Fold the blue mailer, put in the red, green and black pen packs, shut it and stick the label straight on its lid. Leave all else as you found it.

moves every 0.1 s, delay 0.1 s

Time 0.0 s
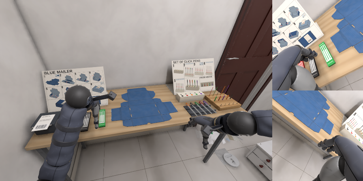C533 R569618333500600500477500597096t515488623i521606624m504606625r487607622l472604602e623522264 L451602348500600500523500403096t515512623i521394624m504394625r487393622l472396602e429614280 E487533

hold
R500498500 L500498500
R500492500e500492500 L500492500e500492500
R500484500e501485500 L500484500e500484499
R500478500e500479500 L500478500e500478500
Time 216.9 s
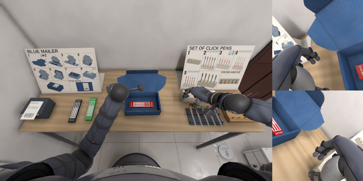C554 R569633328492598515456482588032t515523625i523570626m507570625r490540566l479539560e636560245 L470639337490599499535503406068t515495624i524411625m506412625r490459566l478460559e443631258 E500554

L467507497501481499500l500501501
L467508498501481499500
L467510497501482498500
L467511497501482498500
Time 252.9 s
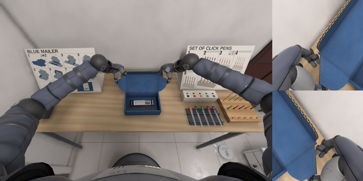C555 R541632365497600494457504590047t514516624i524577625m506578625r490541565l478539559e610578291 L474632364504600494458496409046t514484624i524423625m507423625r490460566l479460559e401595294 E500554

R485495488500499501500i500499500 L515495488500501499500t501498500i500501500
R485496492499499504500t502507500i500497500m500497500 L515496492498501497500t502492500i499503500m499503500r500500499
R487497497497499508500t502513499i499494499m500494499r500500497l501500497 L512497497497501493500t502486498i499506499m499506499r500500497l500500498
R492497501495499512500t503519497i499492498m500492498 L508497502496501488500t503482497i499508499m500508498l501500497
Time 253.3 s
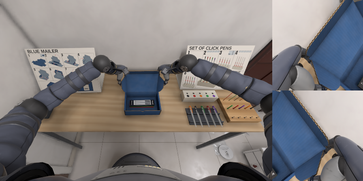C554 R535630361493600493456504590044t513516624i524575625m506576625r490541565l478539559e610578291 L480630361507600493457496410043t513482624i523424625m506425625r490460565l478460559e402596295 E500554

R494497503494498514500t503514498i500494499r500500497 L506497504494502485500t502487498i500506499m500504499r500500497
R496497504494498515500t502508499i500495500m500496500r500500497l501501498 L504497505494502485500t502495499m500502500r500500497l501499498
R495498504493499515500l500500498 L504498504494501485500t503497500i500502500m500502501l500500498
R495501503491501513500t502501500i500499500m500501501r500500501l501500500 L504501502491499487500t503500501i501500501m500500501r500500501l501500500e501502499
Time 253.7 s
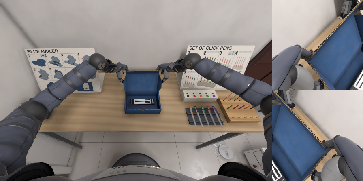C554 R532629362474595484453502588027t513527623i523569625m506569624r490541561l479540556e611579290 L483629362526595484454498411028t512473623i523430624m506430624r490460562l479460556e402597293 E500554

R495503501489502510500t502496501i501503500m500504501r500500504l500499502 L504503501489498489500t503504501i501498501m500497501r500499503l500500502
R496505499488503509500t503494501i501505500m500505501l500499503 L504505500489497491500t503506501i501497501m500495501r500500504l500500502
R496505499488503509500t503495501i501504501r500499503 L504505499488497491500i500497500l500500502
R496505499488503509500t505497501r500500502l500500502 L505505499488497491500t504503500r500500502l500500502
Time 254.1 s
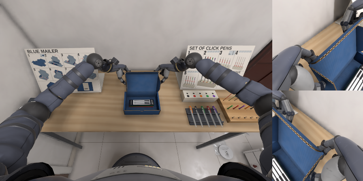C554 R530630362459586470455509589037t511520624i524572625m506573625r490540564l479539558e609582290 L485630362541587472456491411037t512480624i524428626m506427625r490460564l479460557e403599292 E500554

R496505500488504508500t504503500m500499500 L504505499489496491500t504497500i500502500m500501500l500501502
R496506500491505507500t504510499i499497499m500497499r500501500 L504506499491495493500t504490499i500505499m500504499r499500500l500501501
R495505499493505506500t504516498i499495499m500495499r500500497l500501498 L505505499493495494500t504483498i499508499m500506498r500500497l500500498
R495505499494506506500t503510499i499498500m500498500r500500497l501500497 L506505499494494494500t504481496i499508498m500508498r500500497l501500497
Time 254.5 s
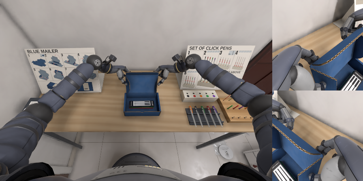C554 R528632362448576461458517589036t512521624i524572625m506571625r490541566l479539559e606585291 L487632361552576462460483410033t512477624i524430625m506429625r490460565l479461559e405601292 E500554

R495506499493507505500m500499500r500500497l501500497 L506506500493493494500t503489498i500504499m500504499r500500497
R494506501492508504500i500501500r500501498l500501498 L507506501492492495500t503491498i500504499m500503499r500500497l501499498
R493507502492509503500t502504500i500498500m500498500r500501498 L507506502492491497500t502495499l500500498
R494506502494509503500l500501499 L506505502495491498500t502493498i499507499m500504499r500500497l500500498
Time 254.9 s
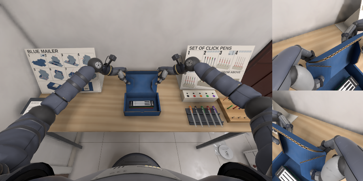C554 R526633362439568460466524591028t513527623i523571625m506570624r490541562l479540556e605588291 L489633362562568461468476408016t514466622i523435624m506435623r490460562l479460556e407603291 E500554

R496504502497509501500t502506499i500497499m500497499r500500498 L505504502498492499500t501494499m500504500r500500497l500500498
R497503502499508499500t502507498i500496499m500496499l500500499e504496499 L503502502499492500500t501494499i500506499l500499498
R498502501500506498500t502508498i500496499l500500499 L502501501500494501500t500494499i500505499m500503500r500499498l500499498
R499501501t502508499i500497500m500497500r500501499 L502501500500497501500t500494499m500503500r500499498l500499498
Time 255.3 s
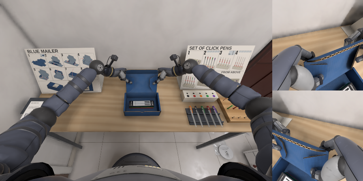C554 R524635363434566464477527593020t514531623i523566624m506566624r490541560l478540555e605588291 L491634363567566466479473406008t515462621i523440623m506439623r490460559l479460553e407605290 E500554

Rt502507499i500497500m500498500r500501498l500501499 L501501500i500505499
Rt502507498i500497499m500497499l500501499 Lt500494499i500506499m500502500r499499499l500499499
Rt502508498i500495499m500496499l500501498 Lt500493498i499507499m500502500
Rt502509497m500495499r499501499 Lm500503500r499499499
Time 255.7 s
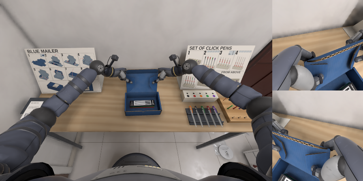C554 R524635363434566465479528594011t515537622i523563624m506562623r490542558l478541553e606587290 L491634363568566467480473406006t515462622i523440624m506442623r490459557l478459551e407605290 E500554

Ri500495499 Lt500488495i499509497m500504498r500498499
Rt501509497i499494499m500496499 Lt501480492i498513496m499507497
Rt501509497i499493498l501500501 Lt501479491i498514495m499507497
Rt501510497i499493498m500496499r500499501 Lt501478491i498515495
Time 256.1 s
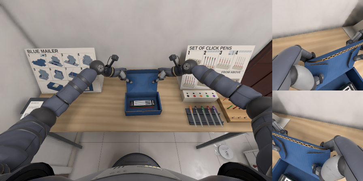C554 R524635363434566466479527594004t515540621i523561624m506558622r490543558l478541552e606587291 L491634363568566467480473406003t515461622i523441625m505445622r490457556l478458551e407605290 E500554

Rt501512496i499492498 Lt501477490i498515494m500507497
Rt501513495i499491497m499495498 Li498516494
Rt502514495i499490497m499494498r500500499
Rt501511496i499492498m500496498 Lt500483493i499511496m500505498
R501499499501497500500t500503499i500498500m501499500r500500499 L500501499501503501500t500495498i499503499m500501499
R502498498502494500500t500499500i500501500m501502500r500500501 L499500498502506501500t500501500i499499500m500499500
R502498498502493500500t500498500i500503500m500503500 L498499498502507501500t500502500i499497500m500497500
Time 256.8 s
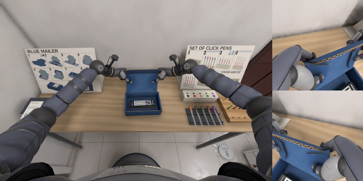C554 R524635363434567465477527594004t515540622i523561625m506557623r490542558l478541553e606587291 L491634363567566467479473406004t515462623i524441625m506446622r490457556l478458551e407605290 E500554

R503497499501494499500t500497500i500504500m500504500 L497498498501507501500t499503500i500496500m500496500
R503497498501494499500t500495500i500504500m500505500 L497498498502507501500t499505500i500496500m500495500
R503497498502493499500t499493500i500504499m500505500r500499502l500499501 L496497498502507501500t499506500i500496500m500494501r500501502l500501501
R505497499504493498500t499482501i500512500m500515501r500498503l500498504 L494497498503506502500t499516500i500487499m500485502r500500504l500501503
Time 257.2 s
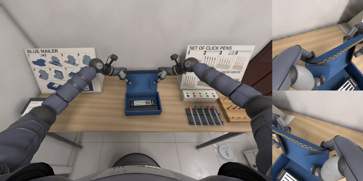C554 R525634362438568460469525592015t516535623i523567625m507562623r490542559l478541553e605587291 L490633362562568462470476408014t515467623i523435625m506441622r490457556l478458551e407604291 E500554

R507496500505494497500t499479501i500515500m500515502r500498504l500500503 L493496499505506503500t499520500i500483499m500484502r500501504l500501503
R508496500506495496500t499480501i500513500m500511502r500498503l500500503 L493496500506506504500t500519500m500487502r500502506l501502506
R507496499506495496500t500492500i500502500r500500502 L493496500506506505500t500507501i500497501r500501504l501501503
R508497499506495495500t500501500i500496500r500500502 L492497499506505505500t501498501i500503501r500500503l500500503
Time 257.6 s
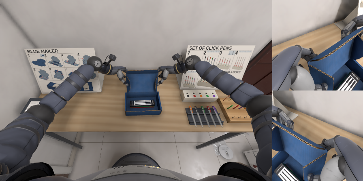C554 R528632362445573460462520590051t514514624i524582625m507577625r490540563l478540557e606586291 L487632361556573461463480409050t514487624i523419625m506425625r490458561l478460555e406602292 E500554

R510497499505495496500t501505500l500500501 L490497499505505504500r500500502l500500502
R517498500503497498500r500500502 L482498499503503502500r500501503
R525499500 L475499500t500498500
R529500500 L471500499l501500501
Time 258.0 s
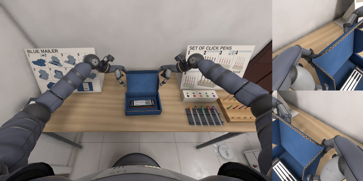C554 R533631362451579462457516589048t515515624i523578625m507578626r490540565l478540558e608584290 L482631361549579463458484411048t515485625i523422626m506423625r490459565l478461559e403600291 E500554

R527500500l501499501 L474499499e485494492
R516500500 L484500499
L494500500
hold
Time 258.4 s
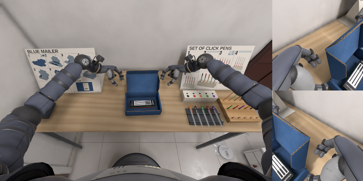C554 R544632362451579462457516589048t515516624i523578625m507578626r490540566l478540559e611584287 L472631361549579463458484411047t515484625i523422626m506423625r490460566l479461559e397599288 E500554

hold
R495480505501499498500t500498500i500502500m500502500 L501503494507504497500t500495500i500505500m500505500
R490460511501499497500 L503506488513507495500t500488500i500512500m500512500
R487450514501499497500e495477517 L502507485515508494500t500488500i500512500m500512500
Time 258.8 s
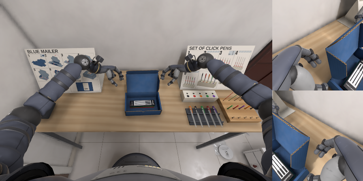C555 R543629362452579462457516589048t515515624i523578625m507578626r490540566l479539559e611582287 L471632360550579465456488411045t515483625i523423626m506424625r490460566l479461559e396599287 E500554

R486451513501499497500e493475519 L501507485515509493500t500489500i500511500m500507500
R487451514501499497500 L502508485515509493500t500496500m500505500
R486453515501499496500 L503508486515508493500t500496500
R482455515502499494500 L503507486515508493500t500495499i500503499m500504499r500500499
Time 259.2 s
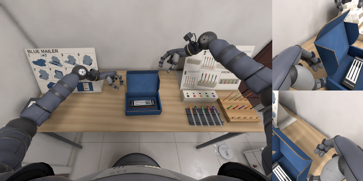C554 R538608369456582463456517588051t515514624i524580625m507580626r490540566l479539559e608573296 L473635354553581476445512418020t515470625i523437626m506435626r490460566l479461559e394605278 E500554

R475459514503498492500 L503508485515509494500t500498500i500501500m500501500r499500500
R465472513504497489500 L502508485515509494500r499500500
R458488512505497486500 L502508486515509493500i500499500r500500501
R455506509506497484500 L502508486515509493500t500501500r501500500
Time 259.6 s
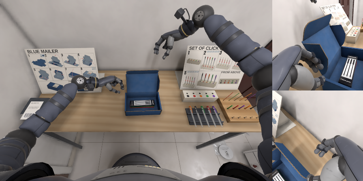C554 R527592375467588465456519588051t515514624i523580625m507580626r490540566l479539559e598563306 L474638349559580487437535430015t515468624i523439626m506438625r489460566l479461559e393610269 E500554

R456520505506496483500e463490518 L502509486515509494500
R458529502506496484500 L503509486515509494500
R460531501506496484500 L503508486515509493500
R459533501506496484500 L503508485515509493500
